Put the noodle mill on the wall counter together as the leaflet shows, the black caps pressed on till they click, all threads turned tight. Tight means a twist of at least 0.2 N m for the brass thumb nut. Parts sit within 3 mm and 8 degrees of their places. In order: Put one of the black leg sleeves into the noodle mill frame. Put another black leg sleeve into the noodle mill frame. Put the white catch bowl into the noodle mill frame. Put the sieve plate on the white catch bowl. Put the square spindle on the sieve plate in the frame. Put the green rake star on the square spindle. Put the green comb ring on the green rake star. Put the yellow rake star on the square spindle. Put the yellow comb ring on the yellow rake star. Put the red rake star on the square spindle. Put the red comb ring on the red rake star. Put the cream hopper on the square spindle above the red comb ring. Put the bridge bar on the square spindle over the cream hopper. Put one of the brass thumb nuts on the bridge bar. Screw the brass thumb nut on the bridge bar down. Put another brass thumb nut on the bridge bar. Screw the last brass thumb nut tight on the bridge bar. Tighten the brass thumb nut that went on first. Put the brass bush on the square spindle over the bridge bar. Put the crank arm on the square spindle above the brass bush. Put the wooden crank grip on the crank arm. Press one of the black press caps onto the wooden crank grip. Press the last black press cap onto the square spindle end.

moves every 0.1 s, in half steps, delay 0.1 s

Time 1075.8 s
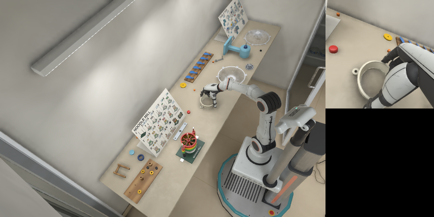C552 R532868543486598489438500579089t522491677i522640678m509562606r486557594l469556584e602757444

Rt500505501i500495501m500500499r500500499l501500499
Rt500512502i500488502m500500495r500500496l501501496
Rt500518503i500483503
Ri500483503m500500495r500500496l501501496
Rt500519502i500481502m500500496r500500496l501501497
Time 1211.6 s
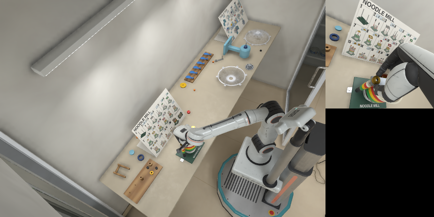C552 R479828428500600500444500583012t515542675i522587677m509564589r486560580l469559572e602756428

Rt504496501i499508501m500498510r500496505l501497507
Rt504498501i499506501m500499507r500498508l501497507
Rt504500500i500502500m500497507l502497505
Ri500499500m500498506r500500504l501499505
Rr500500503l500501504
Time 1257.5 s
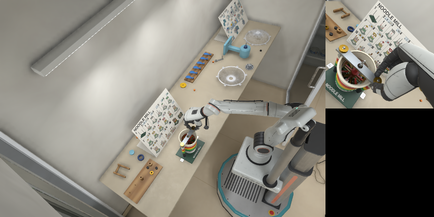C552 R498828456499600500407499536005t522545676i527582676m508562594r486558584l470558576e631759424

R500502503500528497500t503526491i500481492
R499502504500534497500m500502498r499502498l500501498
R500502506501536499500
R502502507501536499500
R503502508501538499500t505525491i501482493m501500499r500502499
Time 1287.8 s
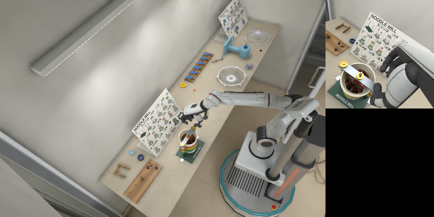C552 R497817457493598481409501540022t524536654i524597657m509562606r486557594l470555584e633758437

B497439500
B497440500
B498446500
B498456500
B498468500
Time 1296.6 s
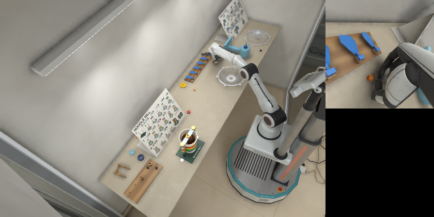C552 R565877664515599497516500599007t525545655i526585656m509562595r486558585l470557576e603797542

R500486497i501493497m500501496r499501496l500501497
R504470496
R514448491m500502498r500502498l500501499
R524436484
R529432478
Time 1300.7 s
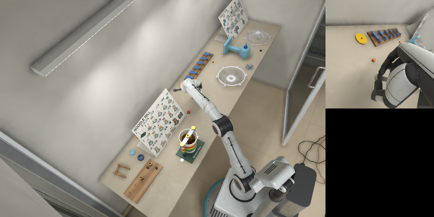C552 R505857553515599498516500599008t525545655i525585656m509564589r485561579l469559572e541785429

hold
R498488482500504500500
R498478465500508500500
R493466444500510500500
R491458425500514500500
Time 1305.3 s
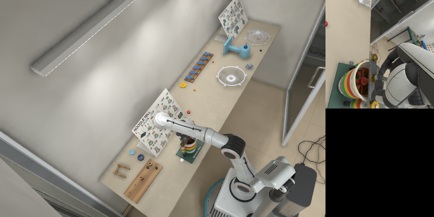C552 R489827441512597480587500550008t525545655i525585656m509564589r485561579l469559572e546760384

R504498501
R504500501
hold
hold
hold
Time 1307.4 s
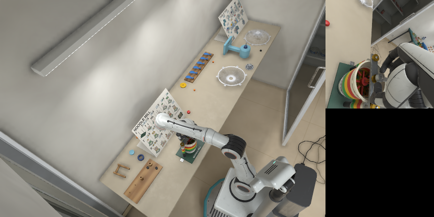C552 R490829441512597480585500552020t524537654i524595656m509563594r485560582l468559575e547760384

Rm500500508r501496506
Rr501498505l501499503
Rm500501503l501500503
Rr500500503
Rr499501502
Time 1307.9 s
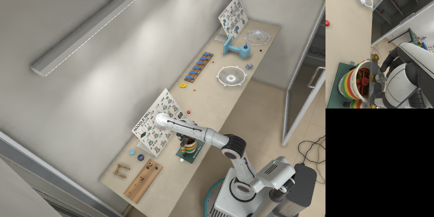C552 R490829441512597480585500552020t524537654i524596656m509562605r487556591l469556583e547760384

Rr499501502
hold
R500496500
R500482497
R497470489501498501500t500499500r500500501
R484470462503492503500
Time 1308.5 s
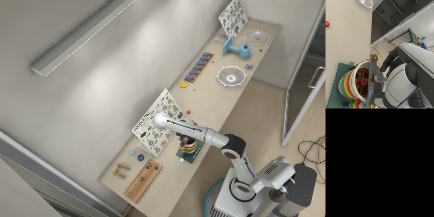C552 R489826441512597481585500552020t524537654i524596656m509562605r486557593l470556584e547760384

R467474436506486503500
R454486418509482505500
R446494409507478507500
R437496412507478507500
R429498418506478508500
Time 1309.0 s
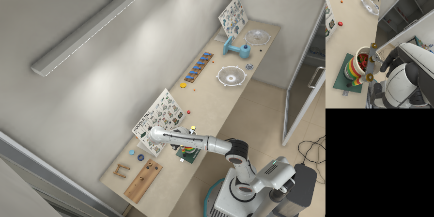C552 R478822422510599489576499565021t524537654i524596656m509562605r486557594l470556584e549759377

R419500428504478510500
R415500438504478510500
R410504444504478510500
R408510448506480511500
R410522455505480513500
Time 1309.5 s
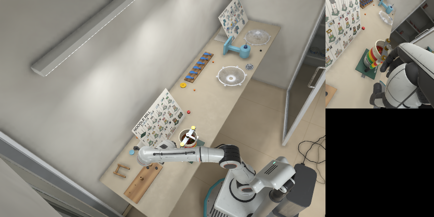C552 R455823403505600497561499579021t524537654i524596656m509562605r486557594l470556584e539761372

R410536458505478513500
R414548468503480511500
R419560475502480513500
R423570482502482513500
R426574488502482513500
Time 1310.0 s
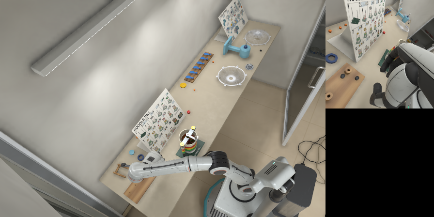C552 R431835393497600502545500589021t524537654i524596656m509562605r486557594l470556584e526768368

R428574489503482511500
R429574490503484511500
R433572492502484510500
R443560493500486511500
R460544495502490510500
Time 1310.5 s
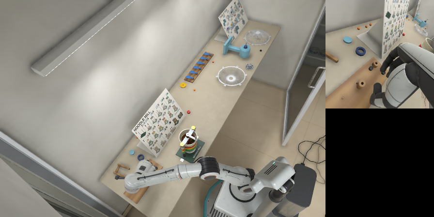C552 R411855389490599503531500595021t524537654i524596656m509562605r486557594l470556584e514776365

R474528498502494507500
R487514502
hold
R503496503
hold
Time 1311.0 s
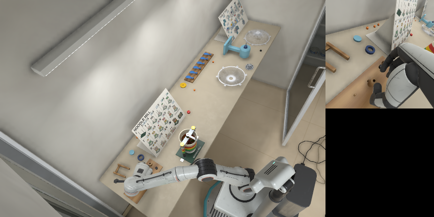C552 R405861389487599504527500596021t524537654i524596656m509562605r486557594l470556584e510779364

hold
hold
hold
R503498503
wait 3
R501510501
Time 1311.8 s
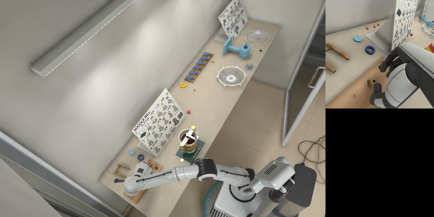C552 R405861389486599504527500596021t524537654i524596656m509562605r486557594l470556584e511779364

R499522501
R499536501499500501500
R497540500
R499534501
R500522500
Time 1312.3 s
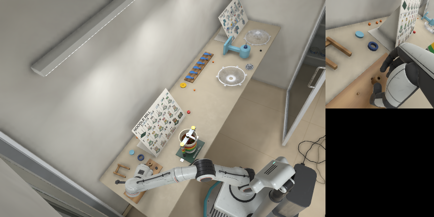C552 R404869389486599503527501596021t524537654i524596656m509562605r486557594l470556584e509781364

R501510501
hold
hold
Rt500503500i500497500
Rt500505500i500495500
Rt500505500
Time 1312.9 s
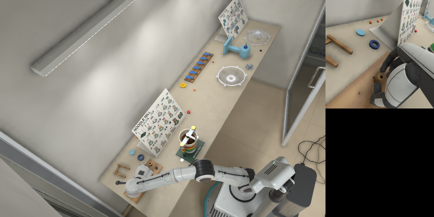C552 R404872389486599503527501596019t524538654i524595656m509562605r486557594l470556584e508782364

Ri501495500
Ri501495500
Rt500502500i501495500
Rt500502500i500495500
Rt500503500i500495500
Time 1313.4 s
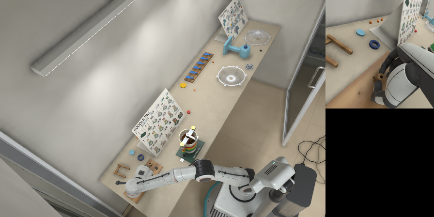C552 R404872389486599503527501596010t524543654i525587657m509562605r486557594l470556584e508782364

Rt500504500i500495500
Rt500499500i500499500
Rt500501499i500498499r500501499
Rt501504498i501496497m500500496r500501496l501500497
Rt501506498i501495497r500500496l501501496
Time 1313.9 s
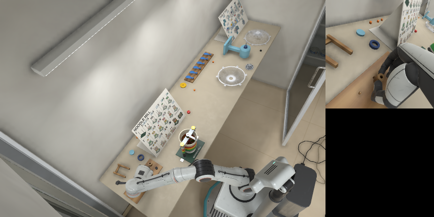C552 R404872389486599503527501596008t524544654i525584657m509562605r486557593l470556584e508782364

Rm500500495r500500496
Rt500506498i501494498m500500495r500500496l501501496
Rr500500496
Rm500500496r500501496l500501497
R504496501m500500496r500501496l500501497
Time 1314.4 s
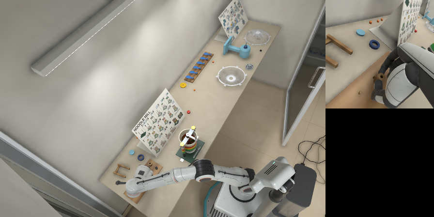C552 R404872389486599503527501596006t525546654i526583656m509562597r486557586l470557578e508782364

R506482500
R510466504m500500496r500501496l500501497
R530450512500502500500
R551444521500506500500m500501497r499501497l500501497
R571442529499510501500
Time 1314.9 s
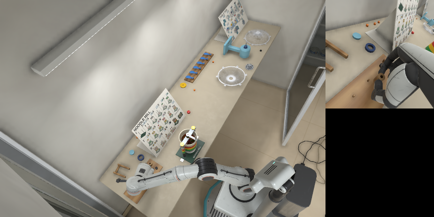C552 R408864391486599503528501596006t525546654i526583656m509562591r486559581l469559574e511779365

R584446533501512501500m500502498r499502499
R590448536501514501500
R589448535500514500500
R590448536501514499500
R590448536501514499500
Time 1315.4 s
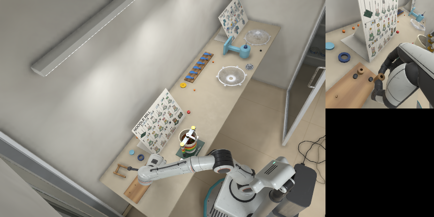C552 R430850400484599505539502592007t525546654i526583656m509564589r485560580l469560572e531765369

R587448536501512499500
R587448536501512499500
R590448536501514499500
R591448537501514499500
R590448536501514499500
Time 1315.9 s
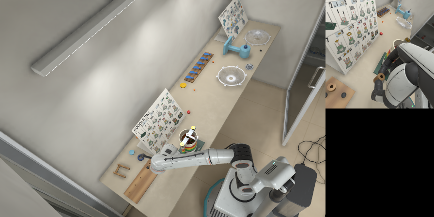C552 R454836410483598507549502587007t525546654i526583656m509564589r485560580l469560572e552758371

R587448536501514499500
R587448536501512499500
R590448536503514500500
R590448536503514500500
R587450536501512499500
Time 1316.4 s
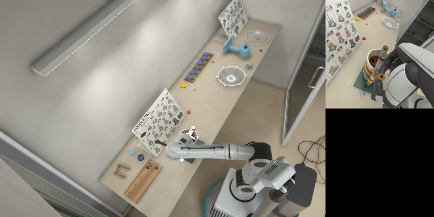C552 R478823420482598510559502581007t525546654i526583656m509564589r485560580l469560572e573756370

R589448538501514499500
R586450535501514499500
R579454534501512499500
R569462530501510499500
R546486522503508497500
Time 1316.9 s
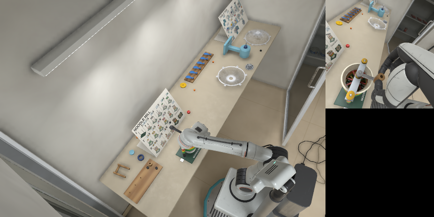C552 R500810429482598512567504574007t525546654i526583656m509564589r485560580l469560572e590758365

R523510511
R507514504
R501504501501502499500
hold
hold
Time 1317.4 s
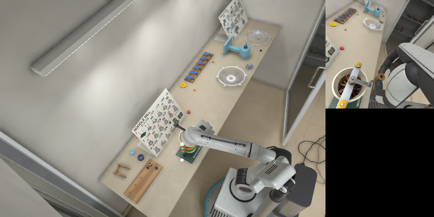C552 R505810432483598514569502572007t525546654i526583656m509564589r485560580l469560572e593759363

hold
hold
R499500501
hold
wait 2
R494508506501500499500
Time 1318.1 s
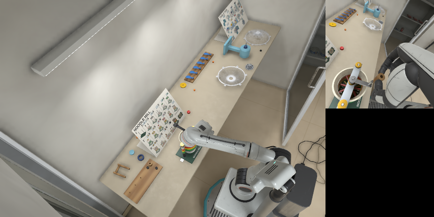C552 R504810432483598514569502572007t525546654i526583656m509564589r485560580l469560572e592759363

R488516510504500496500
R489520509
R496518504
R500516503
R500516503
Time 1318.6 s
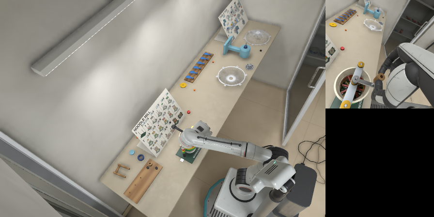C552 R502815433486598515569499572007t525546654i526583656m509564589r485560580l469560572e590758364

R501510501
hold
hold
hold
R499510501
R499524501
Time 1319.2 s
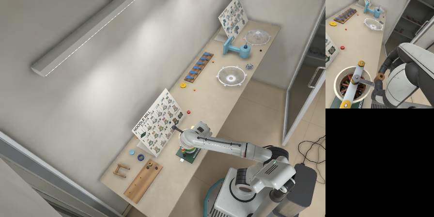C552 R502817434485598515569499572006t525546654i526583656m509564589r485560580l469560572e590758364

R499530501
R499526501
R501522501
R501514501
R500506500
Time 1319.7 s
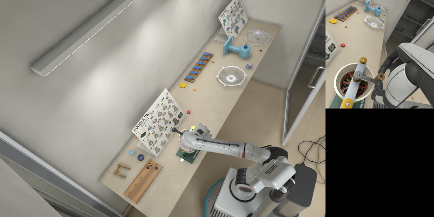C552 R502823434485598516569499572006t524546654i526583656m509564589r485560580l469560572e589758364

Rt501504499i501496498r500501499
Rt500501500i500499500
R501500501t500499500i500501500r500499500
Rt500499500i500501500r500499500
Rt500498500i500502500
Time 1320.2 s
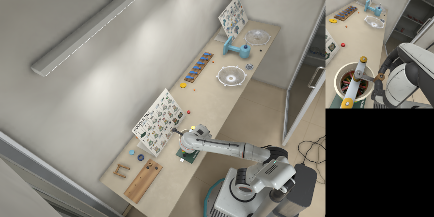C552 R502824434485598516569499572008t525545654i526584657m509564589r486560579l469560572e589758364

Rt500497500i500502500
Rt500494501i499507499m500499502r500500502l500499502
Rt499493501i498510500m500499508r500499505
Rt500496500m500499508l501497507
Rm499500509r500498509l501498504
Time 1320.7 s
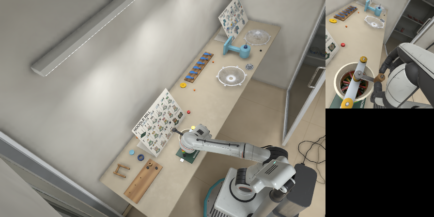C552 R502824434485598515569499572017t524539655i525591656m509563592r486559582l468559574e589758364

Ri500501500m499499508l501498507
Rm500499507r500499506l501499506
Rm500500503r500500503l501499506
Rm500500502r500500503l501500503
hold
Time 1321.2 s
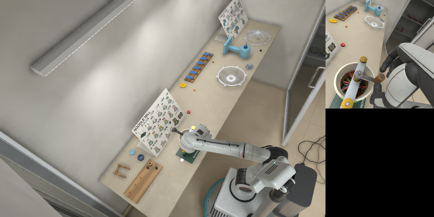C552 R502824434485598515569499572020t524537654i524596657m509562604r486557592l470555583e589758364

hold
R500482500
R494466497t500502500i500498500
R469464489500494497500t500503499i501497499r500500499l500500499
R439474480497488494500t500502500i500498500r500500501l500499500
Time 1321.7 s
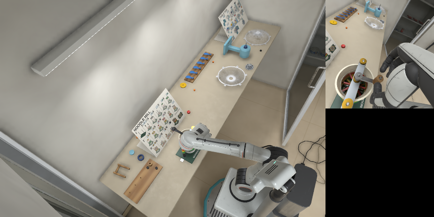C552 R501820433485598516569499573019t524538654i524595657m509562605r486557594l470556585e589758364

R416498472494484494500t500503500i500497499m500500499r500500499l500500499
R403520468494482494500t500500501i500500501m500500501r500500501l500500501
R397530466494480494500t500501499i501497499m500500499r500500499l500501500
R397532466494478494500t500499500i500501500m500500501r500500501
R397532466493478496500l501500500
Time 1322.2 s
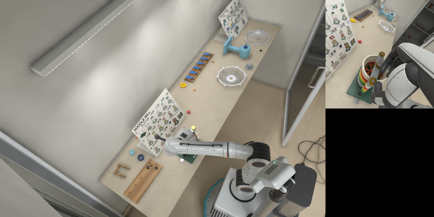C552 R477822425490599510556498583015t524541654i525592656m509562605r486557593l469556584e572756370

R397536466493480496500
R402544467494480497500
R406554468494480497500
R413564470494482497500
R419574472496484499500
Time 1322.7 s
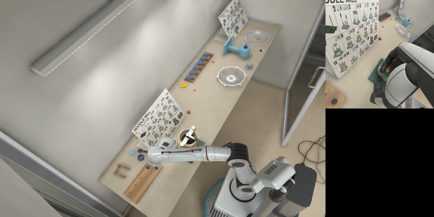C552 R451834415496600503541499591016t524540654i525594656m509562605r486557594l470556585e549759373

R430582475496486499500
R439588477496486499500
R449584481497488500500
R457578484497490500500
R469558489499492501500
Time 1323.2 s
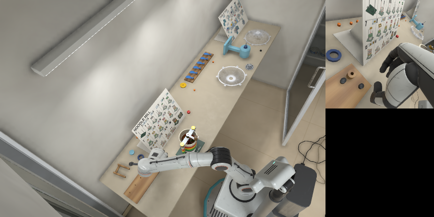C552 R433856408500600500530500595016t524540654i525594656m509562605r486557594l470555585e529766372

R481536493
R491518497
hold
hold
R503498500
hold
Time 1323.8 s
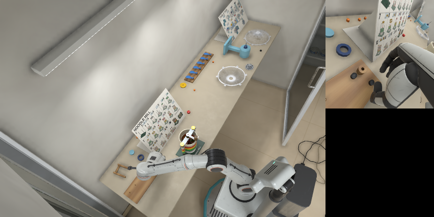C552 R429863407500600500527500596016t524540654i525594656m509562605r486557594l470555585e524769372

hold
R503496500
R506496500
hold
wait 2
R501510501
